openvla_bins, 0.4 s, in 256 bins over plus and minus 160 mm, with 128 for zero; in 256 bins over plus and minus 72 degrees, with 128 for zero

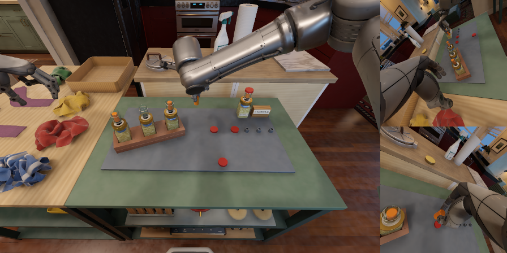R 28 -123 646, 0 70 72, 44 -65 63, 6, tips 16 34 134, 17 64 135, 7 48 72, -11 44 64. L -478 -90 496, 0 69 72, -85 38 -37, 67, tips 12 -9 134, 25 -93 136, 7 -93 135, -11 -43 71. Base. Head 0 46. Camera 599, 0 -69 -72

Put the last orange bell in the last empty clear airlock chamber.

57 119 101 128 109 109 0 128 128 128 128 128 128 128 128 128 128 128 128 128 128 128 128 128 128 167 128 128 128 128 128 128 128 128 128 128 128 128 128 128 128 128 128
